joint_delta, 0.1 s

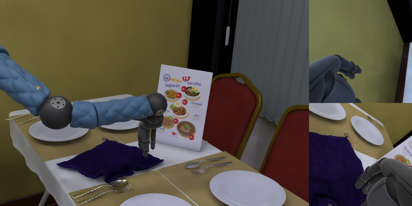R joints -28 55 56 65 89 -79 -71, 236 -735 79, -6 -2 -100, 95 30 -6, 36, tips 17 20 123, 26 73 125, 6 73 124, -15 74 121. L joints 122 -4 -58 67 66 -115 63, 496 -49 576, 0 0 -100, -100 0 0, 96, tips 17 13 122, 29 -106 123, 6 -107 125, -18 -107 121. Torso joints 339. Camera -992 -969 712, 92 16 -35, 18 -98 5

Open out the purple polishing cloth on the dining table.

R490476515540467543596499t500500500i500500500m500500501r500500500
